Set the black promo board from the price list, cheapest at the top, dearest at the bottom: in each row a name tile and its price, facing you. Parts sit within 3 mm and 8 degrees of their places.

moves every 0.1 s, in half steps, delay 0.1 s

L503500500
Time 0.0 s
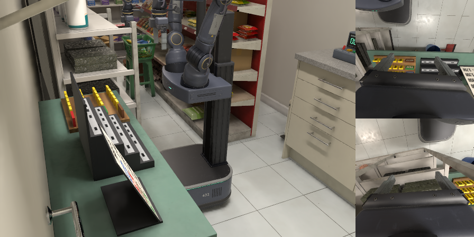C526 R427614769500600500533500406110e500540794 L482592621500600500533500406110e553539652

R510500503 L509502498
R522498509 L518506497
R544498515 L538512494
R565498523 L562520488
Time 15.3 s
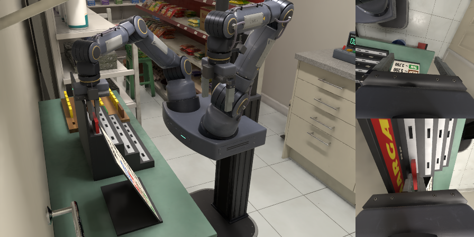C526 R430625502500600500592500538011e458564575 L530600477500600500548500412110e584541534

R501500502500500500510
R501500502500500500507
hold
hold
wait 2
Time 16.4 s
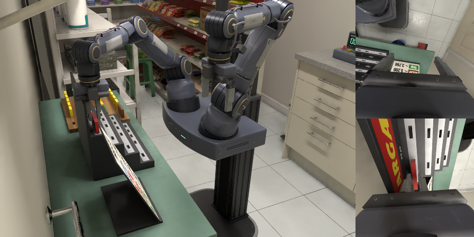C526 R430625502500600501592500538018e458565575 L530600477500600500548500412110e584541534

R495466529
R487476555
R479488581
R474496598
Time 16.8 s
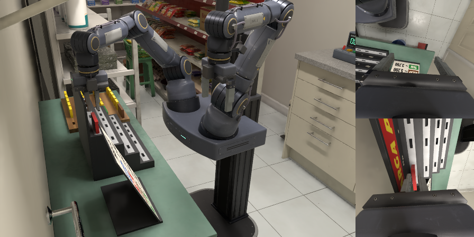C526 R427619513500600500592500538018e458558585 L530600477500600500548500412110e584541534

R472500602
R473500603
R473502603
R473502603
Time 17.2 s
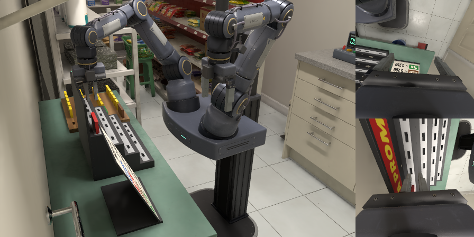C526 R421619535500600500592500538018e457550603 L530600477500600500548500412110e584541534

R471502605
R471502605
R473502603
R472502602
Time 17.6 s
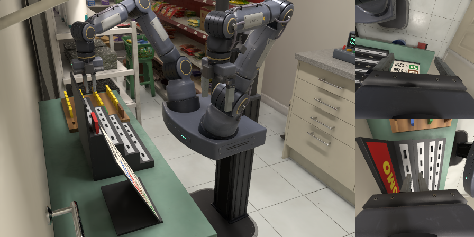C526 R415620554500600500592500539018e459547616 L530600478500600500548500412110e584541534

R472502602
R472502602500500500508
R467504603
R465508599
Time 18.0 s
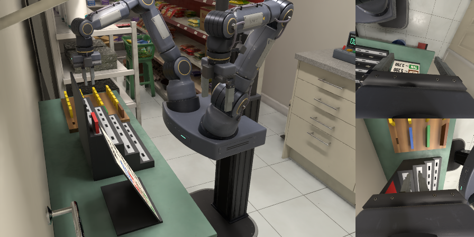C526 R407621580500600500592500538025e464544631 L530600478500600500548500412110e584541534

R466518594
R463530591
R462538589
R462544589
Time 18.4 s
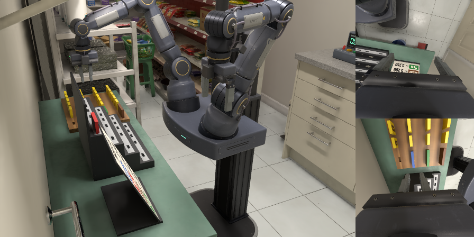C526 R400626597500600500592500539026e464544635 L530600478500600500548500412110e584541534

R462546586
R462546586
R463544583
R462544586
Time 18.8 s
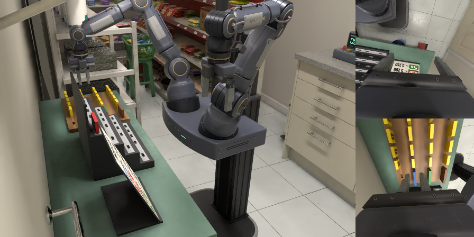C526 R390638619501600500592499539026e459548639 L530600478500600500548500412110e584541534

R462544586
R462544586
R461544587
R464544585
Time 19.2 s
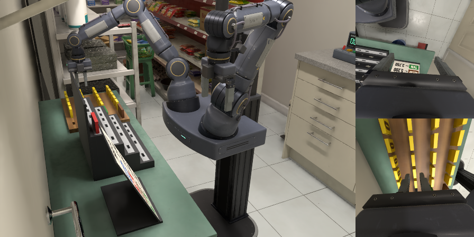C526 R383647636501600500592500539026e453553642 L530600478500600500548500412110e584541534

R468542577
R473540563
R485534536
R497528512
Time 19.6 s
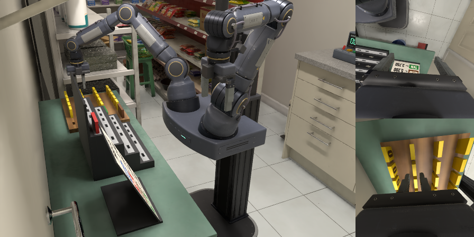C526 R375657652501600500592500538026e444562647 L530600478500600500548500412110e584541534

R501514502
R502502499
hold
hold
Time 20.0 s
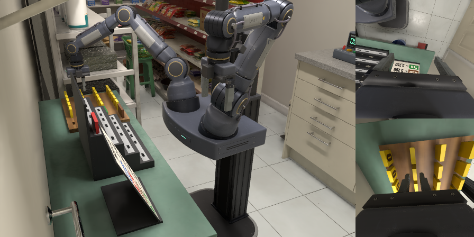C526 R375660652500600500592500538026e444563647 L530600478500600500548500412110e584541534

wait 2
R503496498
hold
R503498498
hold
